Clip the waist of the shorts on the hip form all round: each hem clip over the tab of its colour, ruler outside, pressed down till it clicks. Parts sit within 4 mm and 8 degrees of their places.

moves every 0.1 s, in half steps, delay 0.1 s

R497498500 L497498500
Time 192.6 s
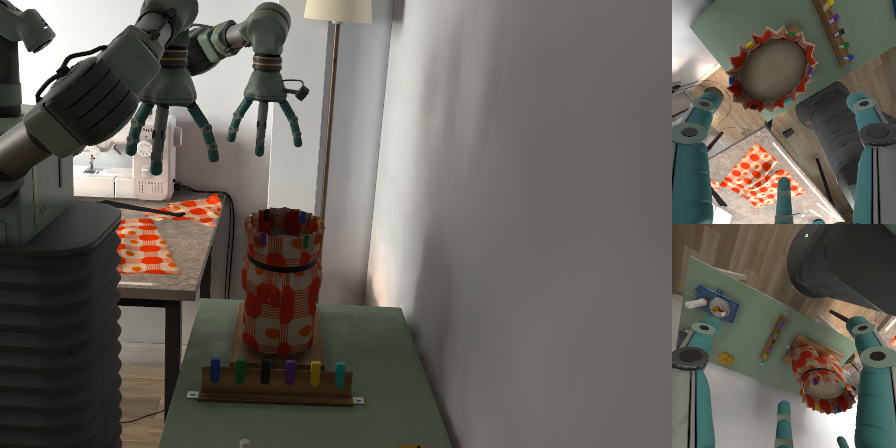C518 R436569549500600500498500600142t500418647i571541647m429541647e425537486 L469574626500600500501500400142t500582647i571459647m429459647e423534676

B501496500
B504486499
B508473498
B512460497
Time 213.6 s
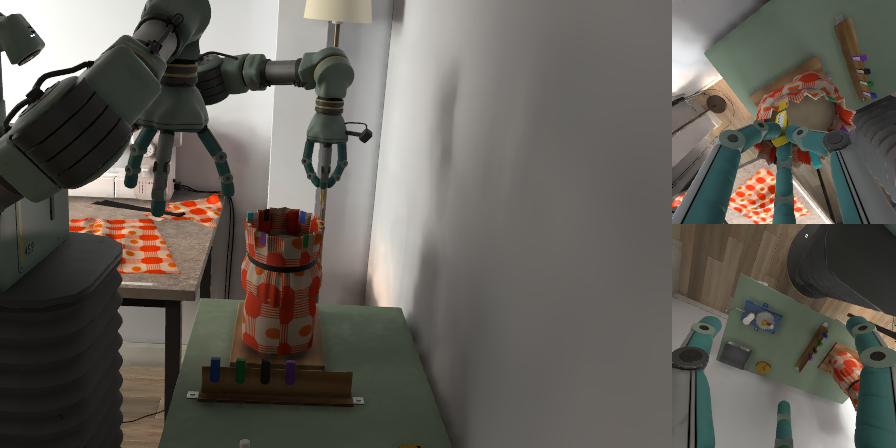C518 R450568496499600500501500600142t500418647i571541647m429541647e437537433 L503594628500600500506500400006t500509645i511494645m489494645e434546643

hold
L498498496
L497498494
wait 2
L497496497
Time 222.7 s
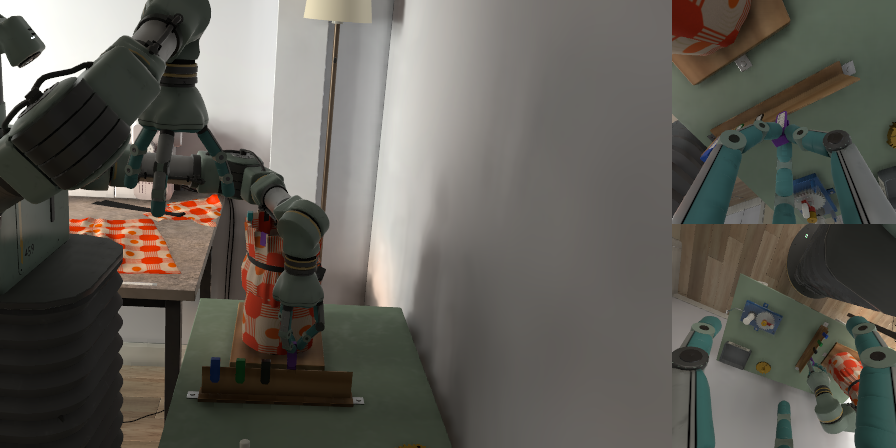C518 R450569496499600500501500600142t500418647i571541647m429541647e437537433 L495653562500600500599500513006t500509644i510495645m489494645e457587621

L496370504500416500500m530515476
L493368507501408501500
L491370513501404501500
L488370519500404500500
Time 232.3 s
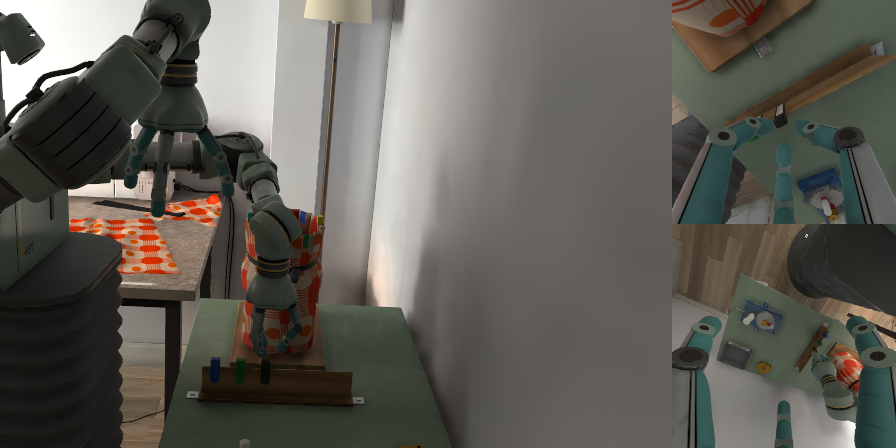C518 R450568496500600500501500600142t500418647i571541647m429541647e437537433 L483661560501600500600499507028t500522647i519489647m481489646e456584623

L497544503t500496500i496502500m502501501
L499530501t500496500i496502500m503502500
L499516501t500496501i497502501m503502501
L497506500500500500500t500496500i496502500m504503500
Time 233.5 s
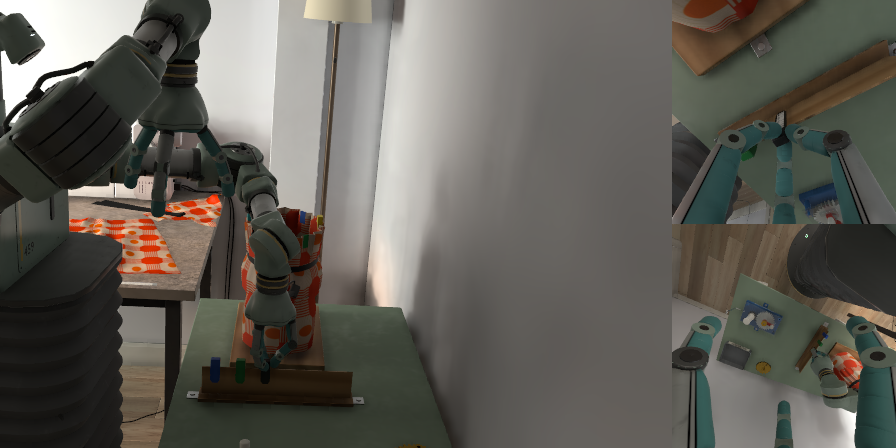C518 R450569496499600500501500600142t500418647i571541647m429541647e437537433 L483667561500600500600500507007t500510645i511495646m489494646e456588623

L497464500t500487492i479511486m521511486
L500430500i478511486
L500392500500498500500
L499368501500494500500m522510486
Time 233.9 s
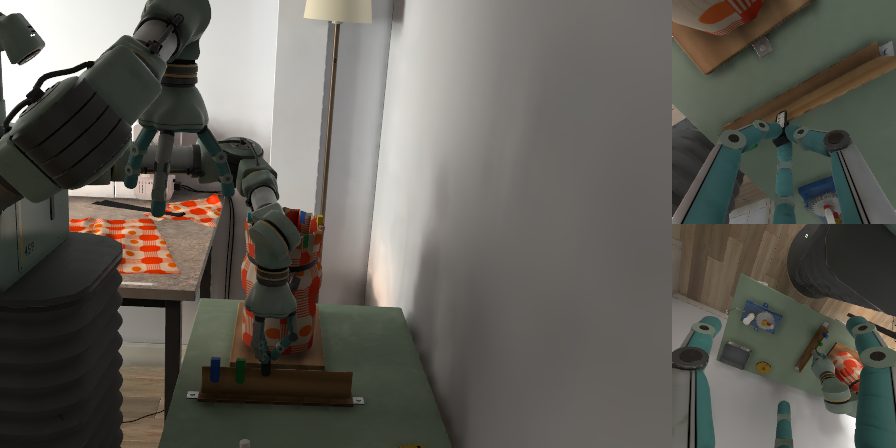C518 R450569496499600500501500600142t500418647i571541647m429541647e437537433 L483659560500600500600500507007t500510645i511495646m488495646e456583623

L497344503500486500500
L496328507499478501500
L495318514499472501500
L493314526500470503500t500485491i476511484m524511484
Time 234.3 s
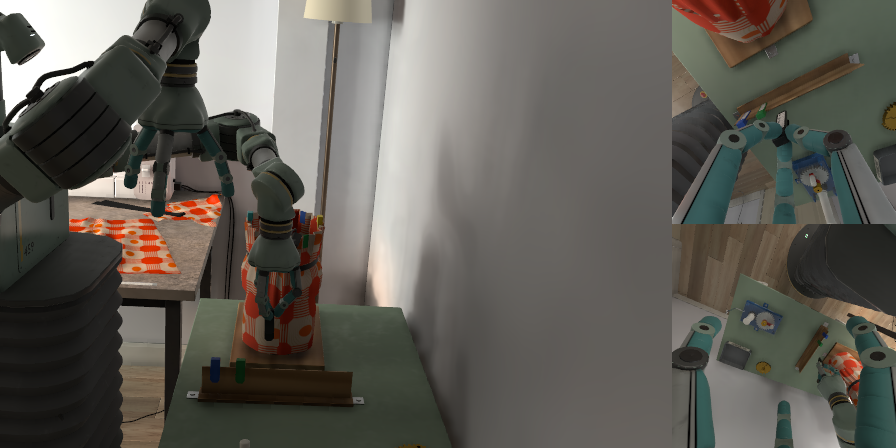C518 R450569496499600500501500600142t500418647i571541647m429541647e437537433 L483634561500600500599500517007t500510645i511495646m489494646e454567626

L491318543501470501500
L489326563501470501500t500483490i474513481m526513481
L485344591500470500500t500484491i475512483m525512483
L482364618500470500500t500486492i476511484m524511484
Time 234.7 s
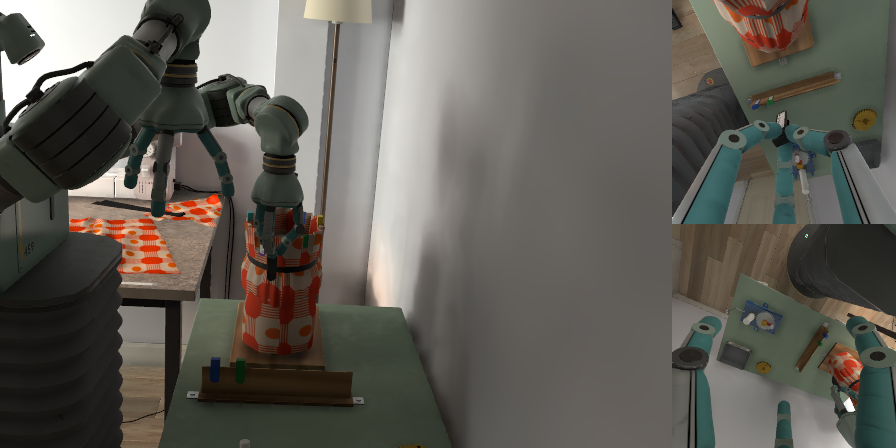C518 R450569496499600500501500600142t500418647i571541647m429541647e437537433 L482609568500600500595500531007t500510645i511495646m489494646e449555629

L479400646500470500500t500484490i474512481m526512481
L477434665500470500500t500485491i475511483m525511483
L478464677500470500500t500484490i474512481m526512481
L477484681501470501500t500485491i475511483m525511483
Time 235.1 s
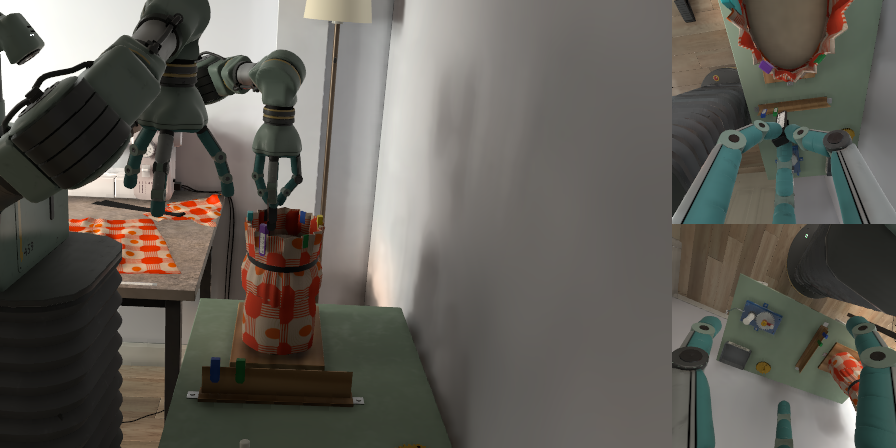C518 R450568496500600500501500600142t500418647i571541647m429541647e437537433 L479594591500600500588500547007t500510645i511495646m489494646e435546642

L477494684501470501500t500486492i476510484m524510484
L474498684501470501500t500484490i473512481m526512481
L474500684500470500500t500482488i471514478m529514478
L475502680500470500500t500481487i470514476m530514476
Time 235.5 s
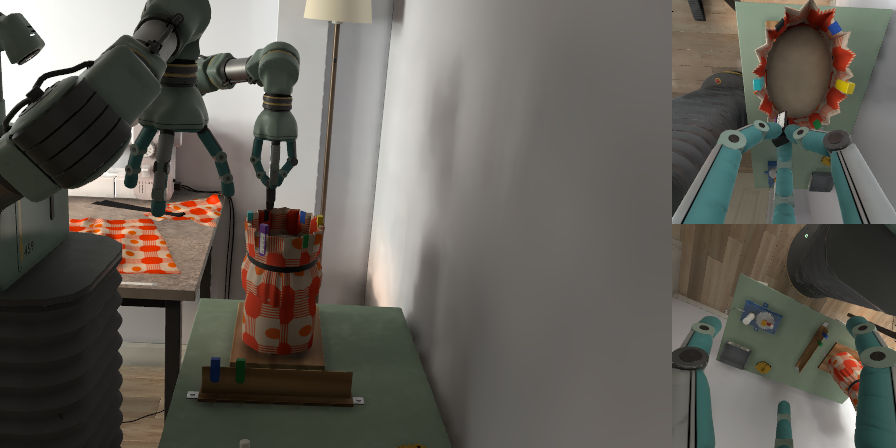C518 R450569496499600500501500600142t500418647i571541647m429541647e437537433 L476593620500600499580500561007t500509645i511495646m489494645e420549657

L478504658501474501500t500481488
L483506630503478500500i469514476m531514476
L487504583503486500500t500480487i468515474m531515475
L491500543
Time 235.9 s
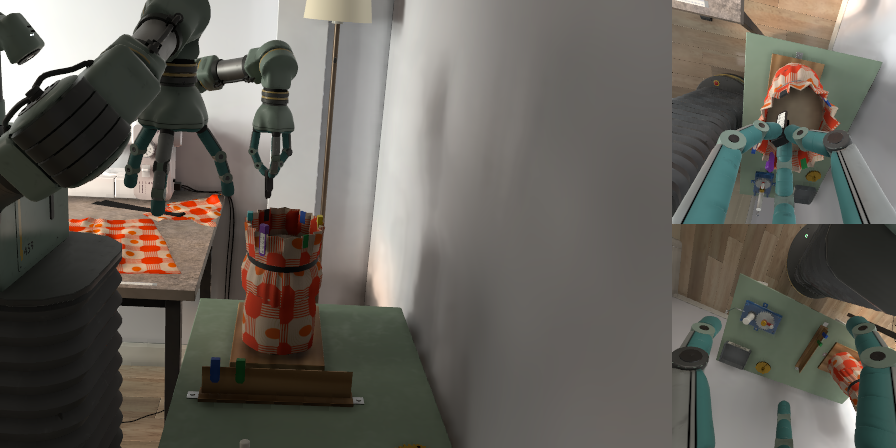C518 R450568496500600500501500600142t500418647i571541647m429541647e437537433 L472594647500600499570501572006t500509644i510495645m489494645e407553666

Lt500485491i473511481m526511481
Lt500488493i476510484m524510484
hold
hold
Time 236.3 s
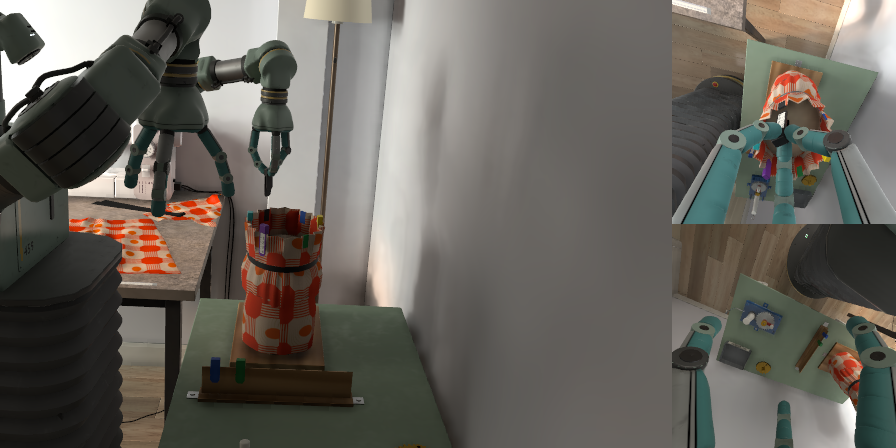C518 R450569496499600500501500600142t500418647i571541647m429541647e437537433 L472594649500600500569500573006t500509644i511495646m489494645e406554666

L496516502496500504500
L494532503492500506500
L494546503492500506500
L497548500
